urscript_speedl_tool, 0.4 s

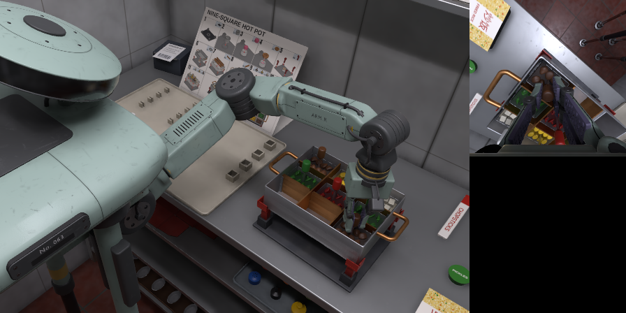R 296 765 662, 0 100 0, -100 0 3, 18. Base. Camera 945, 3 66 75, 100 -4 0

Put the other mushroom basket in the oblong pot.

speedl(in_tool([0.000, 0.000, 0.001, 0.00, 0.00, 0.00]), a=5)
rq_move(174)
set_base([0.000, 0.000, 0.000])
